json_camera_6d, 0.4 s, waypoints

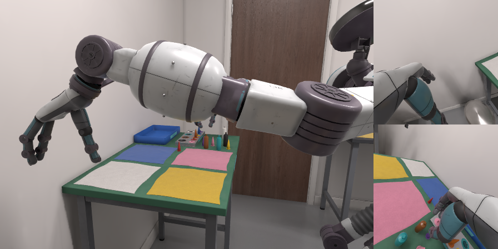R 102 -1 1339, -1 98 20, -97 5 -26, 36, tips 21 30 153, 30 86 154, 5 86 154. L -288 74 587, 0 98 21, 100 1 -5, 119, tips 21 13 152, 30 -130 154, 6 -130 154. Base. Camera 413, 0 -98 -21
{"right": {"position": [0.102, -0.001, 1.339], "rotation": [0.260, 0.199, -0.945, -0.966, 0.048, -0.256], "gripper": 0.036, "thumb": [0.021, 0.030, 0.153], "index": [0.030, 0.086, 0.154], "middle": [0.005, 0.086, 0.154]}, "left": {"position": [-0.288, 0.074, 0.587], "rotation": [0.054, -0.210, 0.976, 0.999, 0.012, -0.053], "gripper": 0.119, "thumb": [0.021, 0.013, 0.152], "index": [0.030, -0.130, 0.154], "middle": [0.006, -0.130, 0.154]}, "base": [0.000, 0.000, 0.000]}

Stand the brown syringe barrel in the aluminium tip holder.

{"right": {"position": [0.109, 0.014, 1.325], "rotation": [0.352, 0.188, -0.917, -0.936, 0.073, -0.344], "gripper": 0.036, "thumb": [0.021, 0.030, 0.153], "index": [0.030, 0.086, 0.154], "middle": [0.005, 0.086, 0.154]}, "left": {"position": [-0.288, 0.074, 0.588], "rotation": [0.054, -0.209, 0.976, 0.999, 0.012, -0.053], "gripper": 0.119, "thumb": [0.021, 0.013, 0.152], "index": [0.030, -0.130, 0.154], "middle": [0.006, -0.130, 0.154]}, "base": [0.000, 0.000, 0.000]}
